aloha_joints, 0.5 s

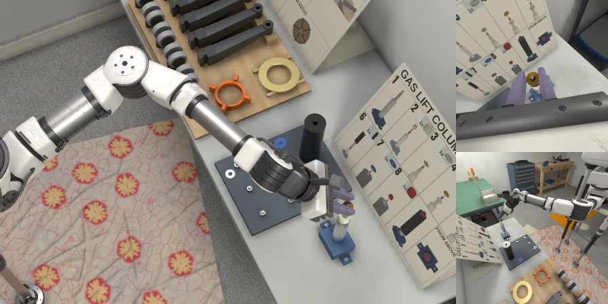R joints -8 103 91 88 114 57 -54, 828 -426 228, 59 -43 -68, -59 -81 0, 22. Torso joints 598. Base. Camera 285 -809 1682, 25 38 -89, 82 -57 -1
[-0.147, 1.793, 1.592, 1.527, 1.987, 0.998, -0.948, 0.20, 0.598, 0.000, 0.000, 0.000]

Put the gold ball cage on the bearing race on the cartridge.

[-0.147, 1.778, 1.603, 1.532, 2.004, 0.990, -0.958, 0.33, 0.598, 0.000, 0.000, 0.000]
